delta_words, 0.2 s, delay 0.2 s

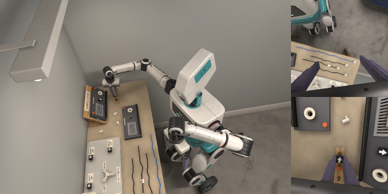R -391 1298 1179, -1 100 0, -100 -1 -1, 21. L 44 987 475, 0 100 0, 51 0 -86, 128. Base. Camera 1384, -8 75 66, 99 11 0

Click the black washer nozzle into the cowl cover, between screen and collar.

R right 24 up 15 near 37 cw 17 close 20 L right 0 B500500500
